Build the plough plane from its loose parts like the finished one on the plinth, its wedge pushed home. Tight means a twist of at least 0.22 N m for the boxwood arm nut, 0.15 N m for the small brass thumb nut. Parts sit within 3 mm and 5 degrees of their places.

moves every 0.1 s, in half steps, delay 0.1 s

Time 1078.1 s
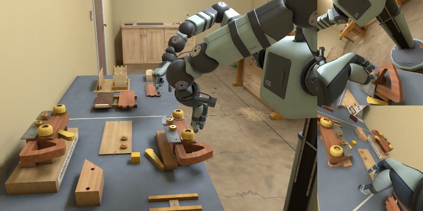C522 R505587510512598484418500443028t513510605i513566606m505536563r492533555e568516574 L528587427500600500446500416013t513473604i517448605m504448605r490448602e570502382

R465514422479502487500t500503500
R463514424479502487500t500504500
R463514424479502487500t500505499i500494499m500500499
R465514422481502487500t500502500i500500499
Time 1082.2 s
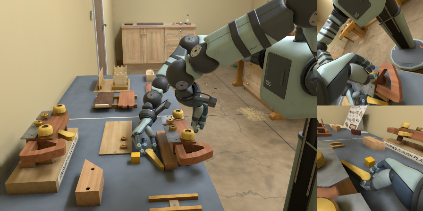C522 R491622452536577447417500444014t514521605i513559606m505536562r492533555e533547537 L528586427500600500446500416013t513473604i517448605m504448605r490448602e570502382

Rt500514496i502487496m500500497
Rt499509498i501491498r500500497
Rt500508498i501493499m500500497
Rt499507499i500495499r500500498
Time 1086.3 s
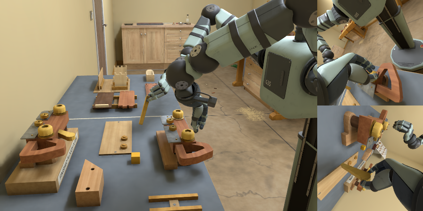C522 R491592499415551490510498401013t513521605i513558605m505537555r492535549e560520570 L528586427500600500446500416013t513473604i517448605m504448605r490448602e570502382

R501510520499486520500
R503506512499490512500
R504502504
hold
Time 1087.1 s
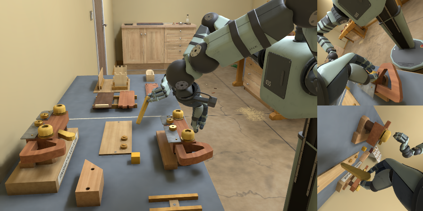C522 R490594504410538480522500402013t514521605i513558605m505537555r492535549e562527575 L528586427500600500446500416013t513473604i517448605m504448605r490448602e570502382

R502504500
R502510498500500498500
R502516498
R504520500500502496500e492514499
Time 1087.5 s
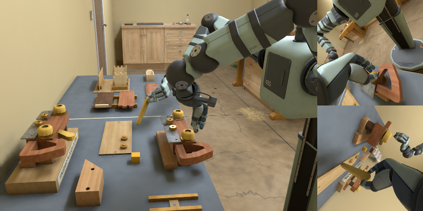C522 R490595504410538480522500402013t514521605i513558605m505537555r492535549e561527575 L528586427500600500446500416013t513473604i517448605m504448605r490448602e570502382

R508520502502502494500
R516518505502500494500
R524518507500500496500
R529518510500500494500
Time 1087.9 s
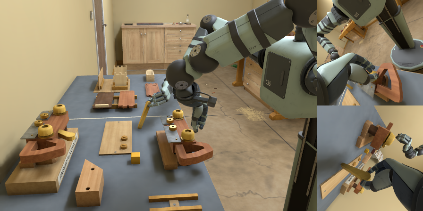C522 R492600504411542481521500402013t514521605i513558605m505537555r492535549e560529575 L528586427500600500446500416013t513473604i517448605m504448605r490448602e570502382

R531518510502500492500
R529518510503500490500
R527518510503500488500
R527520510505500484500
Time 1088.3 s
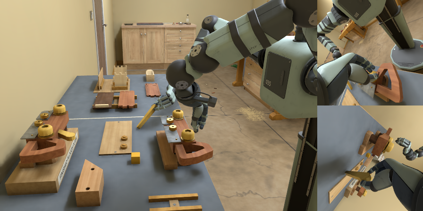C522 R498604507414547481521500402013t514521605i513558605m505537555r492535549e563530577 L528586427500600500446500416013t513473604i517448605m504448605r490448602e570502382

R528520508505500480500
R524522507505500476500
R522524507506500474500
R518524507506500474500
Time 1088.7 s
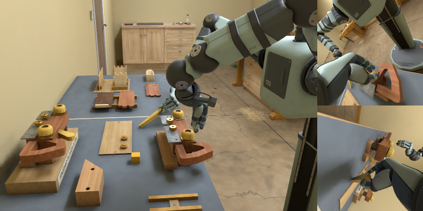C522 R503610509421559483521500402013t513521605i513558605m505537555r492535549e563527577 L528586427500600500446500416013t513473604i517448605m504448605r490448602e570502382

R516522505505500476500
R514520503505500480500
R510518503505500482500
R508516502505500482500
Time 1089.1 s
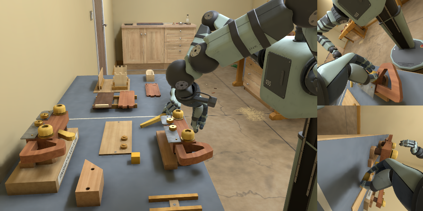C522 R507615510433573486521500402013t513521605i513558605m505537555r492535549e561525574 L528587427500600500446500416013t513473604i517448605m504448605r490448602e570502382

R508516501505500482500
R508516501503500482500
R504514500503500484500
R504510500503500490500
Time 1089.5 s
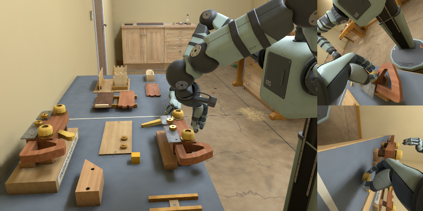C522 R508619511443581488521500402013t513521605i513558605m505537555r492535549e558523571 L528586427500600500446500416013t513473604i517448605m504448605r490448602e570502382

R504504500502500494500
hold
hold
hold
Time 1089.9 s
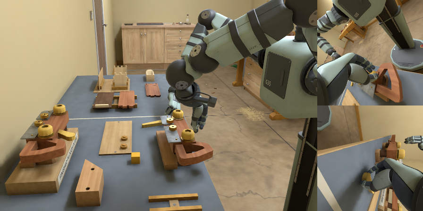C522 R509621511448585489521500402013t513521605i513558605m505537555r492535549e557523569 L528586427500600500446500416013t513473604i517448605m504448605r490448602e570502382

R502500498t501503499i500497499
Rt499500500i500499500
R502498500500498500500t500499500i500501500
hold
R502494500t500499500i500501500
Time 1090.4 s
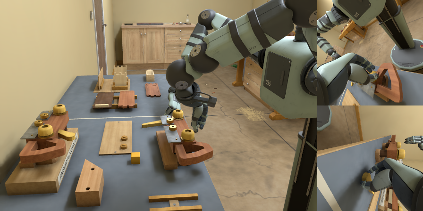C522 R509621511448585489522500402015t513520605i512559606m505537555r492535549e556523569 L528586427500600500446500416013t513473604i517448605m504448605r490448602e570502382

R504488500t500499500i500501500
R506478500t500495500i500505500e512492507
R506472500500502500500t500499500i500501500m500500503r500499502 L502500500t500502500i500498500m500498500r500498500
R506468500500504498500t499496500i500503500m500500505r500499504 L499500512500498500500t500506500i500495500m500495500r500494500
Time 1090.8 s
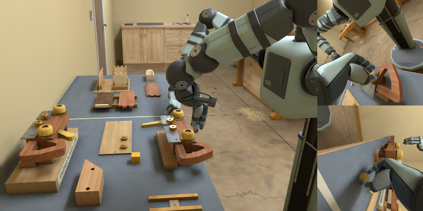C522 R509619511448585489522500402018t513519605i512561606m505537555r492535549e558522570 L528586427500600500446500416013t513473604i517448605m504448605r490448602e570502382

R506464500500506496500t499494500i500505500m500500505r500499505 L496500526500494500500t500509500i500492500m500491500r500491500
R506458500501510492500t499491500i500509500m500500504 L491500550500486500500t500511500i500490500m500490500r500490500
R506454498503512486500t500492500r500500502 L486502571500482500500t500511500i500489500m500489500r500489500
R504462498503512486500r500500501 L480502589500478500500t500510500i500491500m500491500r500491500
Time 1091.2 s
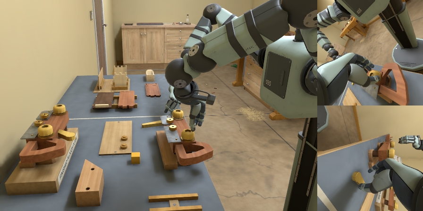C522 R510611511450586491517500402027t512512605i512567606m505537561r492533554e563516571 L527587433500600500451500413029t513481604i517440605m504440605r490439602e568503383

R504472500501510490500m500500501r500500501 L478504599500476502500i500494500
R504480504500508494500 L476504601500474502500
R503482510498508496500 L478502603500474500500t500501500
R504476524496516494500 L478502603502474500500
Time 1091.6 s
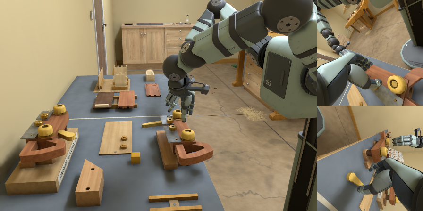C522 R511605511457590496510500400034t513507605i512571606m505537562r492533555e566511569 L522588453500600500467500406047t512491604i517431605m504431605r490430602e561506391

R507468543495530488500 L480502601502476502500
R510464559493542482500 L480502601500476502500
R514462571491550479500 L480502599500476502500e474524562
R512464571491550479500 L481506585502478500500
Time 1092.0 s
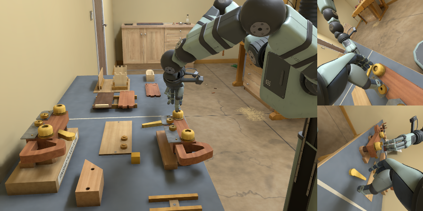C522 R512599520465594500489496401034t513507605i512571606m505537562r492533555e575509574 L517588476500600499485500401048t512491604i517431605m504431605r490430602e555509404

R510468561491546479500e535458480 L484508571502480500500
R508470559493546480500e508422434 L484514565500482502500
R510466569493552480500e499416414 L484530565500484502500
R511462575491554477500e499436422 L486548565502484502500
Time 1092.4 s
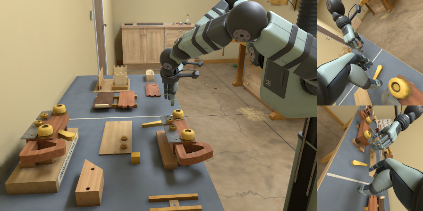C522 R515593535481598503453494412034t513507605i512571606m505537562r492533555e585499570 L513591494500600500500500400048t512491604i517431605m504431605r490430602e551514416

R511464573489550479500e500460442 L488562561502484502500
R510472561491542483500e498476462 L491564552500488502500
R507482541495530488500e495488478 L494556534500492500500
R505488522497518492500e495494488 L497542518500494500500
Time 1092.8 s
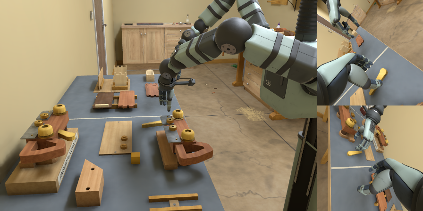C522 R517586550496600501424498435034t513507605i512571606m505537562r492533555e585489557 L510603507500600500511500401048t512491604i517431605m504431605r490430602e548524429

R504494506498508496500 L500524506
L502510500
L502502498
hold
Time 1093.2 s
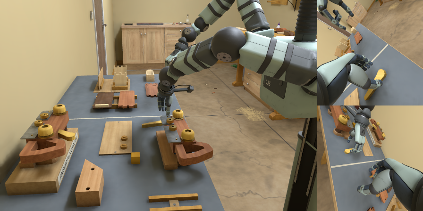C522 R518584554500600499419500442034t513507605i512571606m505537562r492533555e585488555 L510609510500600500514500401048t512491604i517431605m504431605r490430602e547529432

hold
R502498498 L502506498
L502516500500498502500
L502528504502492502500
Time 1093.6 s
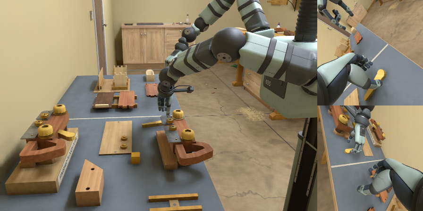C522 R518584554500600499419500441034t513507605i512571606m505537562r492533555e585488555 L510610510500600500514500401048t512491604i517431605m504431605r490430602e547530432

L502536506502488500500
L502538504500490500500
L502532500t500498500i500502500m500501500r500502500
L502520498t500494500i500505500m500505500r500505500
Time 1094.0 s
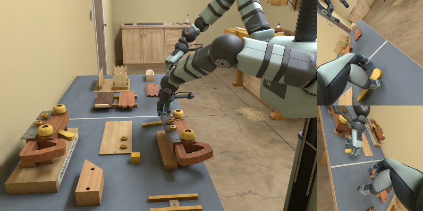C522 R518584554500600499419500441034t513507605i512571606m505537562r492533555e585488555 L509617511500600500520500402048t512491604i517431605m504431605r490430602e546534434

L502512498t500491500i500508500m500508500r500508500
L502506498t500489500i500510500m500510500r500510500
L502500498500498500500t500489500i500511500m500511500r500511500
Lt500497500i500504500m500503500r500505500
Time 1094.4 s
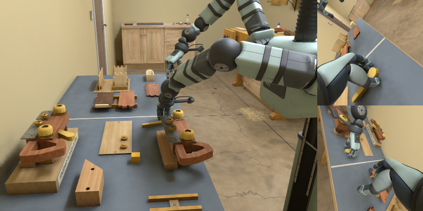C522 R518584554500600499419500441034t513507605i512571606m505537562r492533555e585488555 L509621511500600500521500402032t512483605i517438605m504438605r490438602e546536435

L504500498500498500500t501494499i500504499m500501500r500505500
Lt501487496i500506498m500501499
L502500498500498500500t502484495i500508498m500503499
Lm500504499
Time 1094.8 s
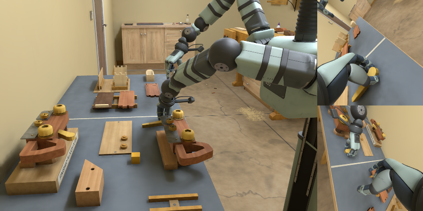C522 R518584554500600499419500441034t513507605i512571606m505537562r492533555e585488555 L509621511500600500522500402023t512478604i518443605m504442605r490445602e546536435

Lt501486496i499510497m500506498r500502500
Li499511497
hold
L502498498
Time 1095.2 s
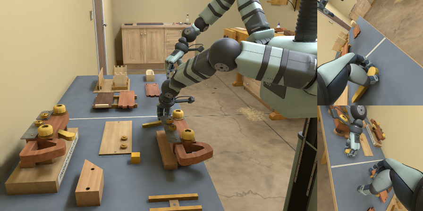C522 R518584554500600499419500441034t513507605i512571606m505537562r492533555e585488555 L509621511500600500523500403022t513477604i518443605m503442605r490447602e546536435

L502492498t501485496r500503499
L502482498
L502468498
L504458498
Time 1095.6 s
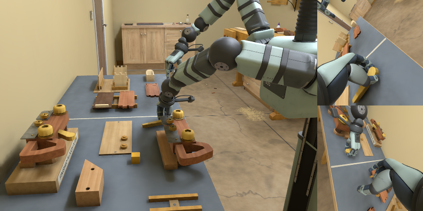C522 R518584554500600499419500441034t513507605i512571606m505537562r492533555e585488555 L509620511500600500523500403022t513477604i518443605m503443605r490448602e546535434

L504452498
L502454498
L502464498
L502476498
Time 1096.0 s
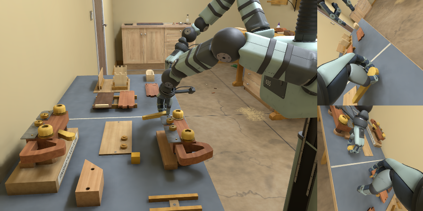C522 R518584554500600499419500441034t513507605i512571606m505537562r492533555e585488555 L509610511500600500523500403022t513478604i517443605m503443605r490448602e547529433

L502488498
L502494498
hold
hold
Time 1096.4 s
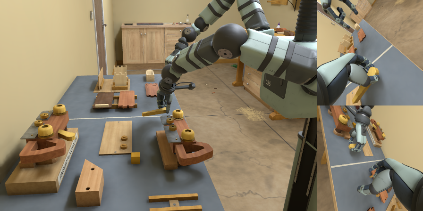C522 R518584554500600499419500441034t513507605i512571606m505537562r492533555e585488555 L509608511500600500523500403022t513478604i517443605m503443605r490448602e548527433

hold
L502490498
L504478496
L509462487502504500500
L518450473502508500500
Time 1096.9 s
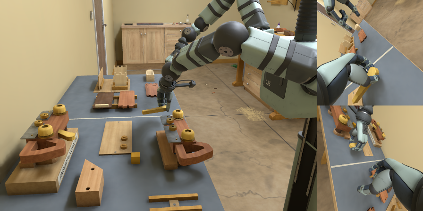C522 R518584554500600499419500441034t513507605i512571606m505537562r492533555e585488555 L510605511500600500522500403022t513478604i517443605m503443605r490448602e548525432

R503498486502500500500 L529442454500516500500
R500498472502502498500e482492475 L538442438500522500500
R497498450502504496500e465486446 L547448429500526500500e514456429
R495500428502504496500e455482421 L549456421500528500500
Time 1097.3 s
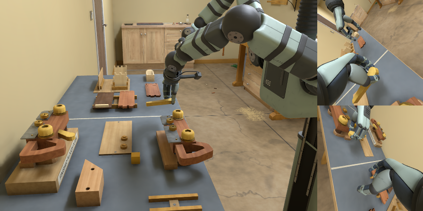C522 R517584550501600500418501442034t513507605i512571606m505537562r492533555e584487553 L516593501499600500510501400022t513478604i517443605m503443605r490448602e551515422

R494502411504504494500e452484401 L551468415500530500500
R492502401504506494500e464488400 L554480413500532500500t500485496r500501499
R492502397504506494500 L558490411500532498500
R494502397502506494500 L560496410500534498500
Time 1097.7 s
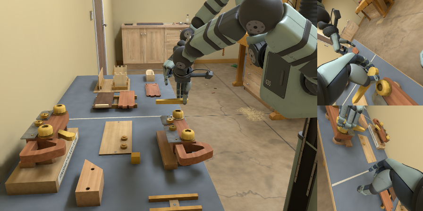C522 R515585531506600503416506446034t513507605i512571606m505537562r492533555e575483533 L526587482499600501487501401022t513478604i517443605m503443605r490448602e555507406

R492500399502506494500 L560500408500534500500
R492500399504506492500 L560500408500534500500
R492502399504506492500 L560500408498534500500
R492502399504506494500e500510434 L558500407498534500500
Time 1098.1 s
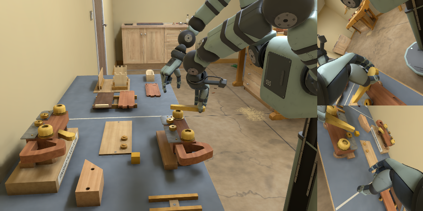C522 R513585512510599505415512449034t513507605i512571606m505537562r492533555e574483515 L537587465499600501465501406022t512478604i517443605m503443605r490448602e563503391

R492502399502506494500e502512442 L558500409500534500500e541490450
R492500401502506494500e496510462 L558504413500534500500
R492502401504506494500e489510485 L551510423498530500500
R490502403504506494500e478512495 L540516436498524500500
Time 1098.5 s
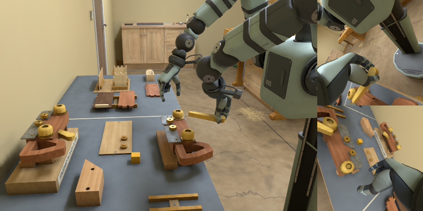C522 R511586487516598508413518454034t513507605i512571606m505537562r492533555e574485503 L551588442499600502440501420022t512478604i517443605m503443605r490448602e572500381

R492504409502506494500e472516494 L527516458498516498500
R493506419502506494500e468520492 L515512477500510498500
R496508442e470520494 L509506491500504500500
R498508462500502498500e474516498
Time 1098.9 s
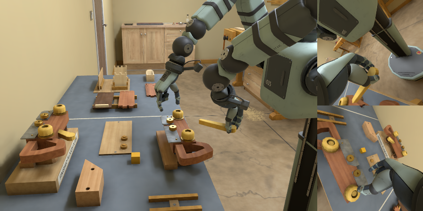C522 R509587468521597510412524458034t513507605i512571606m505537562r492533555e570488501 L555591434500600502432501427022t512478604i517443605m503443605r490448602e576499378

R501506482e482512499
R502506496e488508497
R502504502
hold
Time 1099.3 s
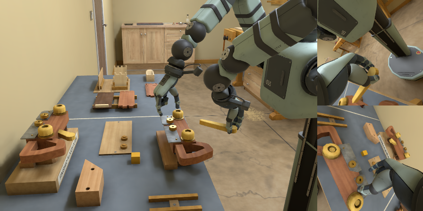C522 R508589464522597510412524459034t513507605i512571606m505537562r492533555e566490501 L556591434500600502432501427022t512478604i517443605m503443605r490448602e577499378

hold
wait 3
R502498504 L502498504
hold
R502498504 L500500504t499484495i500509498r500501500
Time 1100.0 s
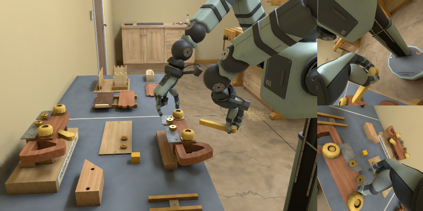C522 R508589464522597510412524459034t513507605i512571606m505537562r492533555e566490501 L556591434500600502432501427022t512478604i517443605m503443605r490448602e576499378

hold
hold
hold
R502506502 L502502502t501482494i499511497m501506498r501502499
